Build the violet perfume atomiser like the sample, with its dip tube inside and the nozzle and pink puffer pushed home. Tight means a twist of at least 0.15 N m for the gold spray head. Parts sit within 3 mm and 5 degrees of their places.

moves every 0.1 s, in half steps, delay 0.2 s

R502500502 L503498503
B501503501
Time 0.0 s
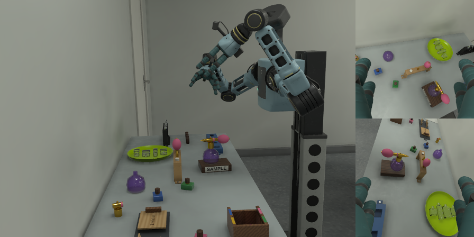C513 R530558672479557420406466500112t519434631i519566631m481566631r481434631e573579762 L525525552433563538533479592112t519566631i519434631m481434631r481566631e603555530

B505510503
B511519505
R499500494 B517529508
B521538510
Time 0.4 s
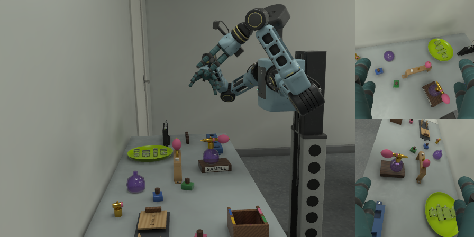C513 R529558670480556420406466500112t519434631i519566631m481566631r481434631e572579760 L525525551432563538533480592112t519566631i519434631m481434631r481566631e603555528

L496504491 B525545512
B528551514
B531556515
B532559516
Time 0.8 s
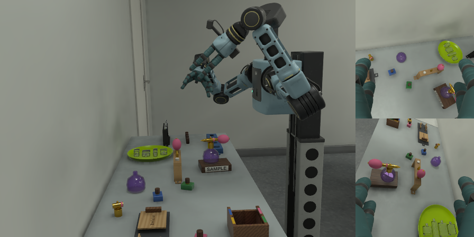C513 R518558650482557419406466497112t519434631i519566631m481566631r481434631e560579744 L517525530431563536530479593112t519566631i519434631m481434631r481566631e597555513

B533560516
B532560516
B531557516
B529553515
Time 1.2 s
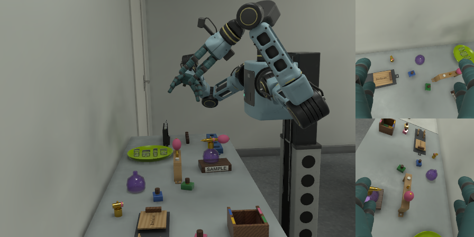C513 R503558620486557419406466492112t519434631i519566631m481566631r481434631e541579717 L508525500430563533525479594112t519566631i519434631m481434631r481566631e589555488

B526548513
B522541511
B518533509
B514524507
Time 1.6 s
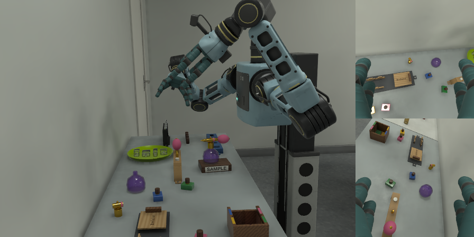C513 R492558593490557418407466488112t519434631i519566631m481566631r481434631e526579691 L502526474428563530521479595112t519566631i519434631m481434631r481566631e583555464

B508514504
hold
hold
hold
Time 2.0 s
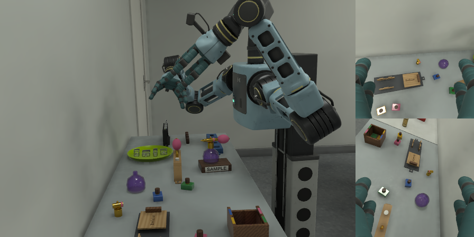C513 R488558582491557418407466487112t519434631i519566631m481566631r481434631e518579678 L499526463428563529520479596112t519566631i519434631m481434631r481566631e581555452

hold
hold
hold
hold
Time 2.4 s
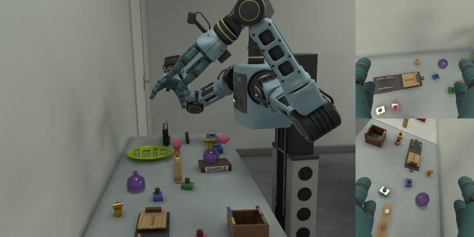C513 R488558583491557418407466487112t519434631i519566631m481566631r481434631e518579678 L500525464428563528520479596112t519566631i519434631m481434631r481566631e581555453

hold
hold
hold
hold
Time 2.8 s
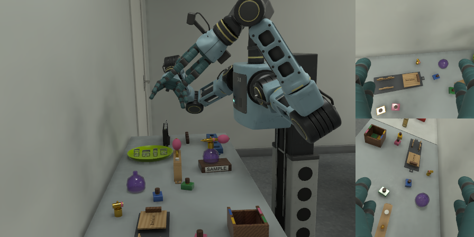C513 R488558583491557418407466487112t519434631i519566631m481566631r481434631e518579678 L500525464428563528520479596112t519566631i519434631m481434631r481566631e581555453

hold
hold
hold
hold
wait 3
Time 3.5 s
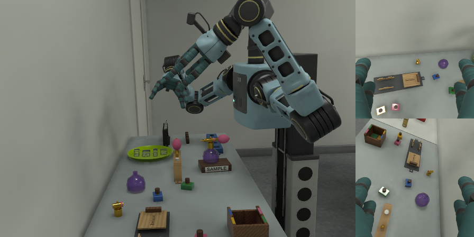C513 R488558583491557418407466487112t519434631i519566631m481566631r481434631e518579678 L500525464428563528520479596112t519566631i519434631m481434631r481566631e581555453

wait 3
L500502500502498498500
L497512497507494495500
L491526494517488489500e496512501
L486542491524482485500e491520502
L478558487531478478500e487528503
L472574490539472472500e485534505
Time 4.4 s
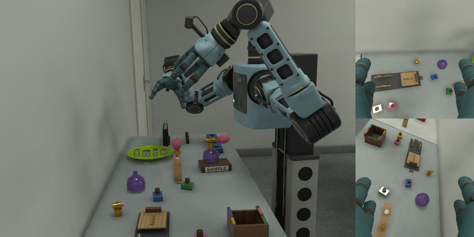C513 R488558583491557418407466487112t519434631i519566631m481566631r481434631e518579678 L499528463429564529515473595112t519566631i519434631m481434631r481566631e581555453

L464588494546468465500e476540507
L458602505550464460500e469546510
L449612518553462454500e461548512
L443620535552460448500e452548514
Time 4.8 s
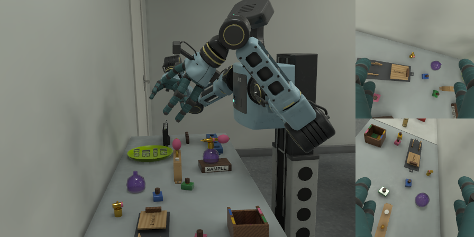C513 R488558583491557418407466487112t519434631i519566631m481566631r481434631e518579678 L493542461436569534492450586112t519566631i519434631m481434631r481566631e578561453

L435622554551460444500e441546518
L431622573548458439500e432544522
L429618591541458435500e423538524
L432614608533458431500e414530528
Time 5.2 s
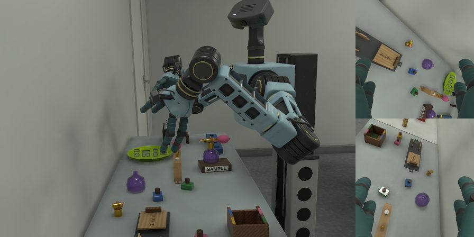C513 R488558583491557418407466487112t519434631i519566631m481566631r481434631e518579678 L483563467450575543456435562112t519566631i519434631m481434631r481566631e570569456

L435604621523460431500
L440594628510460435500
L449582630499462438500e406500537
L458572626488462444500e410490538
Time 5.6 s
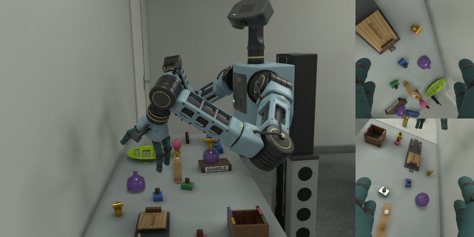C513 R488558583491557418407466487112t519434631i519566631m481566631r481434631e518579678 L472583486472583548420452535112t519566631i519434631m481434631r481566631e556575461

L467562614478462452500e414478537
L475554599470462461500e423474536
L479546579466464470500e429468536
L485538562464466478500e437466534
